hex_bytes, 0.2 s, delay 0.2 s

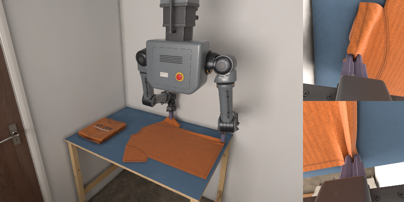R 537 861 1346, 0 100 0, 55 0 84, 4. L 170 833 1693, 0 100 0, -55 1 -84, 5. Base. Camera 892, 0 37 93, 100 1 0

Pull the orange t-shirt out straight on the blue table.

7FB7A17977378047F3FFF8008EC7158BD8077FFEC7800800800
